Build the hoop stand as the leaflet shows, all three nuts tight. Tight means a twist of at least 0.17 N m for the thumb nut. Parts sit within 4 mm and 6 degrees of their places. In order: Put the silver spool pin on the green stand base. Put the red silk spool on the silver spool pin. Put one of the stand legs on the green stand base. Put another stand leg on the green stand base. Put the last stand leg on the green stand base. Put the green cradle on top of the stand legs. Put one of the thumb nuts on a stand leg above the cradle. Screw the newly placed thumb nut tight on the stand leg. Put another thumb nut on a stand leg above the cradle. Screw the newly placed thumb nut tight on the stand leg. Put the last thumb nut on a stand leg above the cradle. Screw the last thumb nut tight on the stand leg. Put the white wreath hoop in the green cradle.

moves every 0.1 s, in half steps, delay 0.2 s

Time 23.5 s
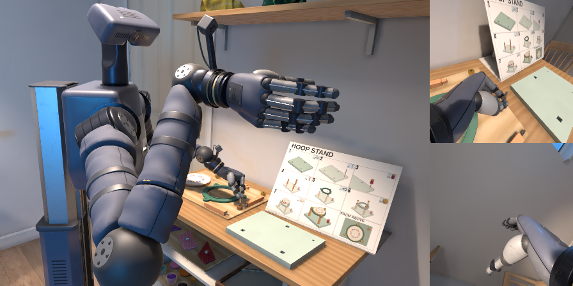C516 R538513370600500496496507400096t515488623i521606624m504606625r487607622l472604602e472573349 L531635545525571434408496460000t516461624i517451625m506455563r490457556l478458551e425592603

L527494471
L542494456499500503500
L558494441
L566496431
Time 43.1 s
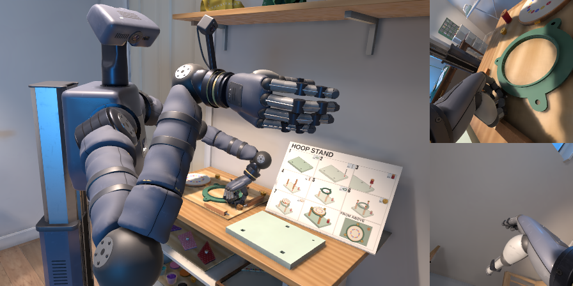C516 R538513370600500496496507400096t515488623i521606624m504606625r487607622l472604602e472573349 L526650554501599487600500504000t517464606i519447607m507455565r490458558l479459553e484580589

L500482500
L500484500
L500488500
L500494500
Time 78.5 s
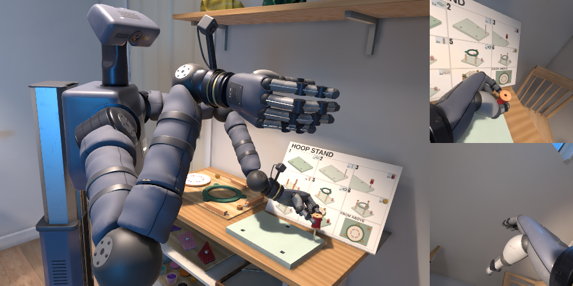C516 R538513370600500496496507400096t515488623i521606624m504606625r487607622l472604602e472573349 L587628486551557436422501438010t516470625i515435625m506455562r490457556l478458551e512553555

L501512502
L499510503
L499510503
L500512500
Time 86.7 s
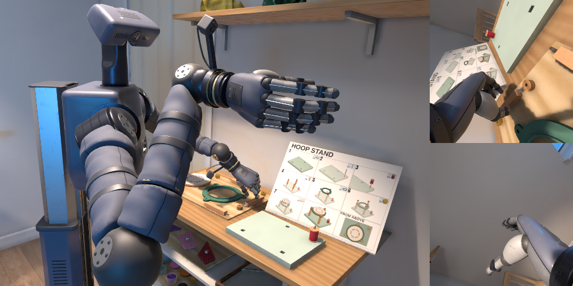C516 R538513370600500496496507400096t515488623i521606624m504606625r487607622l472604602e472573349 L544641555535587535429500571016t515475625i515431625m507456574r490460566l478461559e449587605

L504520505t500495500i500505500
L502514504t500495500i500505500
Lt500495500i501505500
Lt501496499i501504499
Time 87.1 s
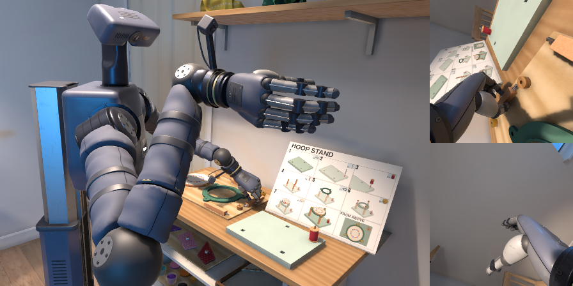C516 R538513370600500496496507400096t515488623i521606624m504606625r487607622l472604602e472573349 L545646556535587535429500571007t515469625i515436625m507456574r490460566l478461559e449589604

Lt501490497i501510497m500500498r500500498l501500498
Lt502484494i503516494m500500497r500500497
Lt502483494i503516494m500500497l501500497
Lt502482494i503518494m500500497r500500497
Lm500500497r500500497l500500498
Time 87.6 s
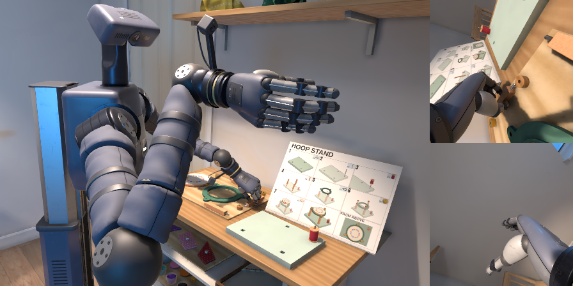C516 R538513370600500496496507400096t515488623i521606624m504606625r487607622l472604602e472573349 L545646556535587535429500571004t515466625i515438625m507456572r490460564l479461558e449589604

Lm500500497r500500497l500500498
Lm500500497r500500497l500500498
L500496500
L500490500m500500497r500499497l500499498
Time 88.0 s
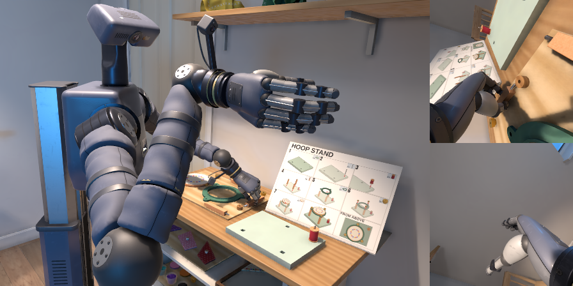C516 R538513370600500496496507400096t515488623i521606624m504606625r487607622l472604602e472573349 L545646556535587535429500571004t515466624i516439626m507456568r490460560l479460555e449589604

L501480497498498501500
L499472492496496500500m500500497l500499498
L495464483487490499500
L490460472477484501500m500499498r500499499l500499499
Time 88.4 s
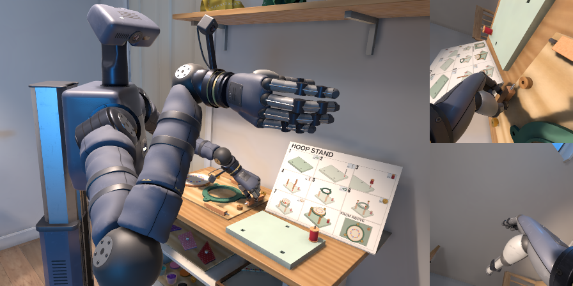C516 R538513370600500496496507400096t515488623i521606624m504606625r487607622l472604602e472573349 L545643556535587534428501570004t515466624i516439626m507456565r490459557l478459552e449588604

L488460462468478501500
L490460454461472501500
L494462450457470501500r499499499
L499464451455470502500
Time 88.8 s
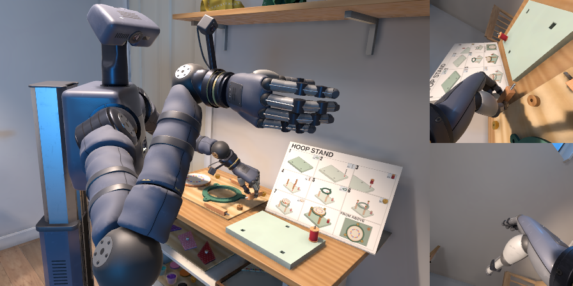C516 R538513370600500496496507400096t515488623i521606624m504606625r487607622l472604602e472573349 L543635548531593521420513558004t515466624i516439626m507455563r490458557l478458551e448589604

L505470455455470502500
L510474457455470502500
L513478460457470501500e499540468
L516480461457468501500
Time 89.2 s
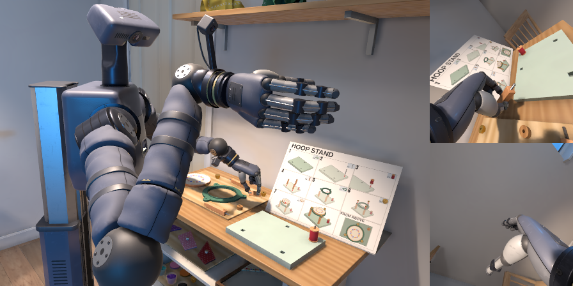C516 R538513370600500496496507400096t515488623i521606624m504606625r487607622l472604602e472573349 L544627536528596492408529527004t515466624i516439626m507455563r490458556l478458551e447598598

L518482460455468502500
L521484461455470502500
L524488464457470501500
L527490465456470499500
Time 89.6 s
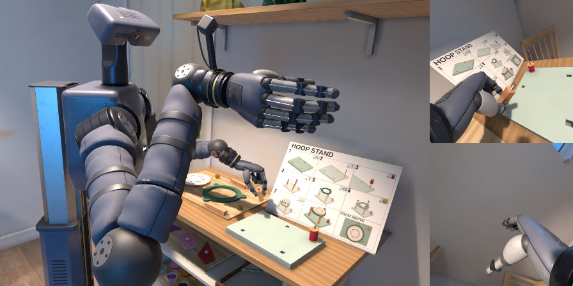C516 R538513370600500496496507400096t515488623i521606624m504606625r487607622l472604602e472573349 L548623526531589467405531494004t515466624i516439626m507455563r490458556l478458551e447609588

L529490466456468499500
L534494466457468501500
L539498469457470501500
L544504471457470501500
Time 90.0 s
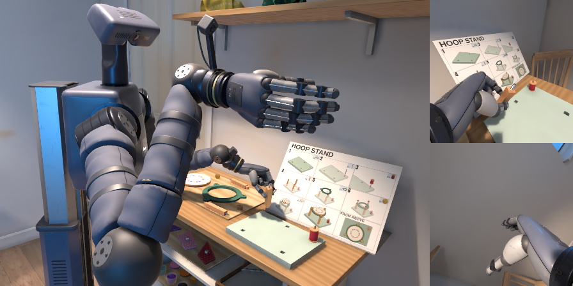C516 R538513370600500496496507400096t515488623i521606624m504606625r487607622l472604602e472573349 L554620519540577450409525466004t515466624i516439626m507455563r490458556l478458551e447618575

L547508474459470500500e512528410
L546514476463474500500e516518430
L540520481470480500500e515508459
L528522488478484500500e511502480
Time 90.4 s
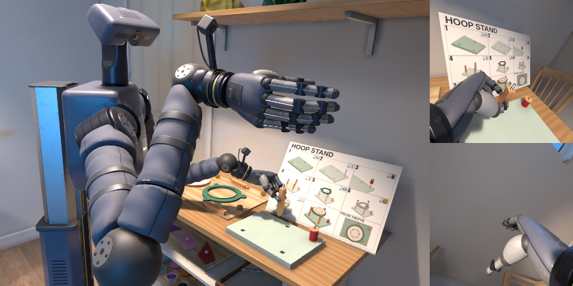C516 R538513370600500496496507400096t515488623i521606624m504606625r487607622l472604602e472573349 L564621512552559438420509441004t515466624i516439626m507455563r490458556l478458551e449626555

L513520495489492500500e506498498
L504514498e500498506
L501508502e500498506
L500502500500498500500e501500502
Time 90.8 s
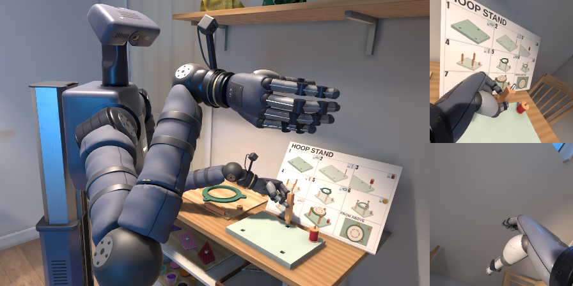C516 R538513370600500496496507400096t515488623i521606624m504606625r487607622l472604602e472573349 L570625509558550436426500433004t515466624i516439626m507455563r490458556l478458551e451627550

L500500500e501500502
hold
hold
hold
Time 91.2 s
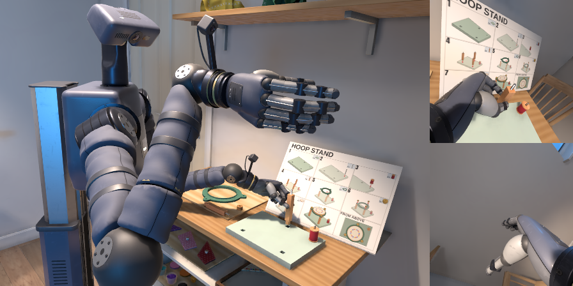C516 R538513370600500496496507400096t515488623i521606624m504606625r487607622l472604602e472573349 L570626509558550436426500433004t515466624i516439626m507455563r490458556l478458551e451627551

L498504501502498499500
L497506499502496499500e496502495
L499508498e497500503
L499510498500498500500e499498509
L500512500e499498507
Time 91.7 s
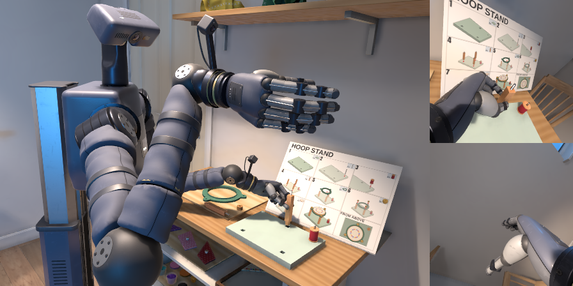C516 R538513370600500496496507400096t515488623i521606624m504606625r487607622l472604602e472573349 L570627509560550437427501431004t515466624i516439626m507455563r490458556l478458551e451627550

L500512500e497500503
L500512500
L500510500
L500510500
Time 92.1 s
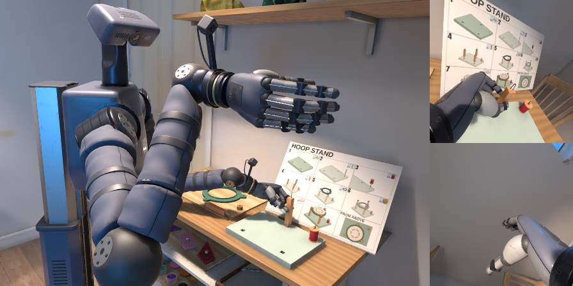C516 R538513370600500496496507400096t515488623i521606624m504606625r487607622l472604602e472573349 L570630509560550438428501431004t515466624i516439626m507455563r490458556l478458551e450627551

L498510501
L498508501
Lt503482494r500499500
hold
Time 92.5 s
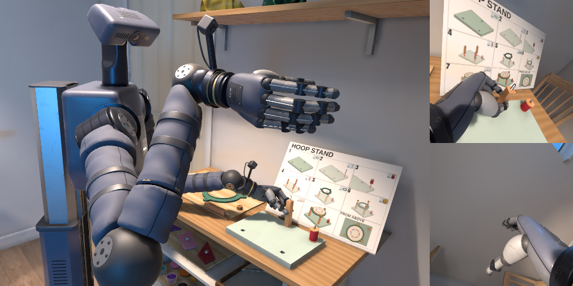C516 R538513370600500496496507400096t515488623i521606624m504606625r487607622l472604602e472573349 L570632509560550438428501431004t515466624i516439626m507455563r490458556l478458551e450627551

hold
Lt502488496i502512496
L499498503t500496499i500504499
L497494503t500501500i500499500
L494488507t500502500i500498500
L489480511t500503500i500497500
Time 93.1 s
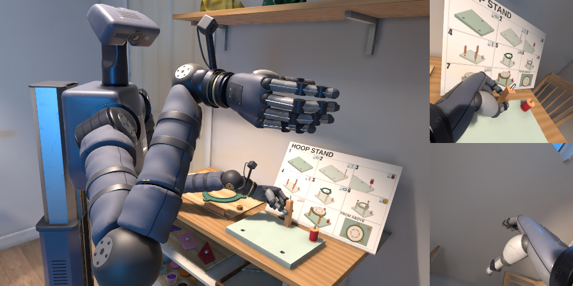C516 R538513370600500496496507400096t515488623i521606624m504606625r487607622l472604602e472573349 L569632510560550438428501431005t515467625i516438626m507455563r490457556l478458551e450627551

L485470517t500505500i499496500m500500501r500501500
L479464528t500508500i499492500m500499504r500500503l500502504
L477462542503500501500i500494500m500501507r500502506l500501503
L475462558506502504500m500501504r500501503l501502504e494478568
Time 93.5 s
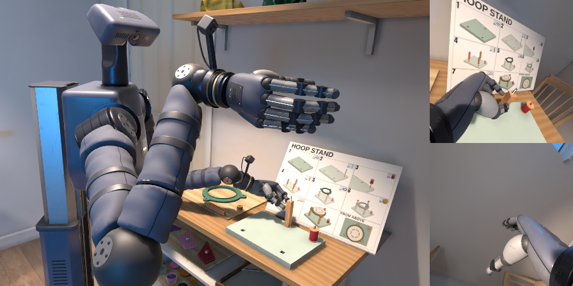C516 R538513370600500496496507400096t515488623i521606624m504606625r487607622l472604602e472573349 L567626513560550438428501431012t515472625i515434626m507455563r490458556l478458551e448626554

L474462572508504508500m499502507r500502504l501501504
L472466583510504509500r500502503l501501504
L471472590511502511500r500502503l500500503
L470480593511502511500r500500502
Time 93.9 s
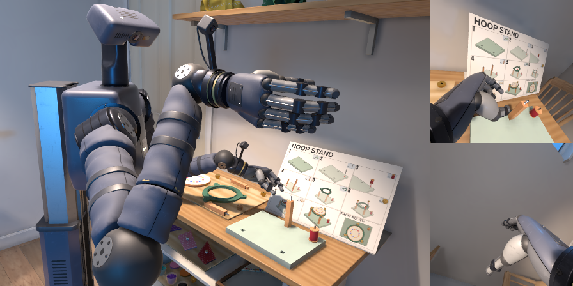C516 R538513370600500496496507400096t515488623i521606624m504606625r487607622l472604602e472573349 L561618526557556440427501432019t515477625i515429626m506457571r490460562l479461557e446622567

L470486593511504511500e467440587
L470494595511504511500r500499501l501500501e464434585
L469498597513504510500r500499502e460432575
L469504596513502510500e457432568
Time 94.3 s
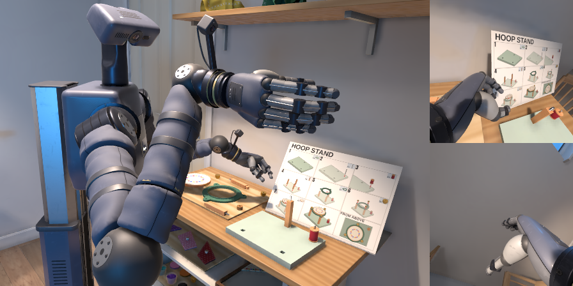C516 R538513370600500496496507400096t515488623i521606624m504606625r487607622l472604602e472573349 L553615550550566444425501434019t515477625i516429626m506457574r490460565l478461559e439608590

L470506595511502511500r500500501e458428561
L470512595511504511500
L470516595511504511500
L470520593511502511500
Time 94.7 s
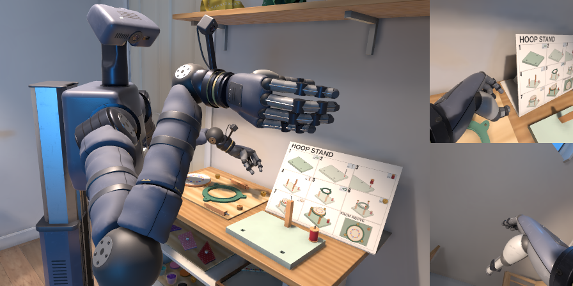C516 R538513370600500496496507400096t515488623i521606624m504606625r487607622l472604602e472573349 L546617571543575449423501436019t515477625i516429626m506457574r490460566l479461560e429592604

L471524590513502510500
L473532590512504508500
L474538587510504509500
L476546577508502510500
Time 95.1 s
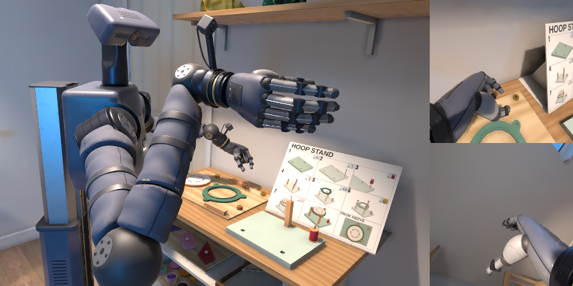C516 R538513370600500496496507400096t515488623i521606624m504606625r487607622l472604602e472573349 L540621589537581455422501438019t515477625i516429626m506457574r490460566l479461560e424580610

L480550565508500508500e501474508
L486550545507500506500
L493548525506500504500
L499536509
